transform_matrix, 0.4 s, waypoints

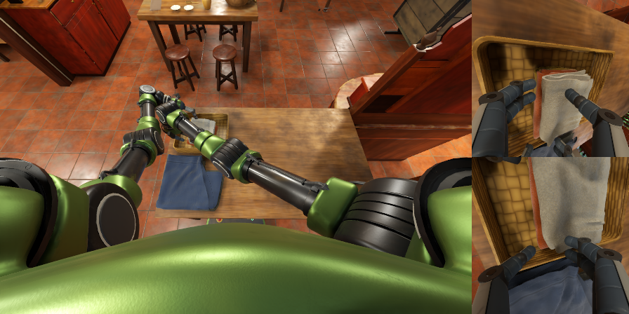R 530 265 895, 5 -32 -94, -6 -95 32, 45, tips 0 -32 145, 12 30 146, -12 30 147. L 666 260 894, -2 -46 -89, -3 -89 46, 45, tips 0 32 145, 12 -30 146, -12 -30 146. Base. Head 0 66. Camera 95 3 1631, 41 0 -91, 0 -100 0
right matrix: 0.997 -0.057 0.045 0.530 -0.039 -0.945 -0.325 0.265 0.061 0.322 -0.945 0.895; gripper: 0.045; thumb: 0.000 -0.032 0.145; index: 0.012 0.030 0.146; middle: -0.012 0.030 0.147
left matrix: 0.999 -0.035 -0.019 0.666 -0.039 -0.888 -0.459 0.260 -0.001 0.459 -0.888 0.894; gripper: 0.045; thumb: 0.000 0.032 0.145; index: 0.012 -0.030 0.146; middle: -0.012 -0.030 0.146
base: 0.000 0.000 0.000
head: 0.000 1.149

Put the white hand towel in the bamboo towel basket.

right matrix: 0.997 -0.058 0.049 0.528 -0.040 -0.949 -0.312 0.270 0.065 0.309 -0.949 1.000; gripper: 0.044; thumb: 0.000 -0.032 0.146; index: 0.012 0.030 0.147; middle: -0.012 0.030 0.146
left matrix: 0.999 -0.034 -0.020 0.666 -0.040 -0.891 -0.451 0.265 -0.002 0.452 -0.892 1.001; gripper: 0.044
head: 0.002 1.149
